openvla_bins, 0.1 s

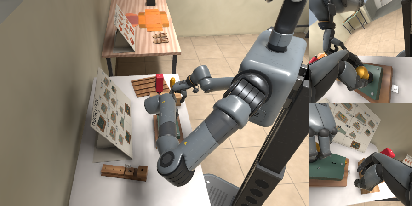R 131 -18 1274, 0 73 68, -93 -26 27, 24, tips 17 26 124, 25 67 125, 6 67 125, -13 40 67. L 79 99 1168, 1 72 70, -64 54 -55, 37, tips 17 -19 123, 26 -72 125, 6 -72 125, -14 -43 56. Base. Camera 1005, -1 -73 -69

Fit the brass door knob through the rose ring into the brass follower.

128 128 128 128 128 128 65 128 128 128 128 128 128 128 128 128 128 128 128 128 129 129 128 128 128 60 128 128 128 128 128 128 128 128 128 128 128 128 128 128 128
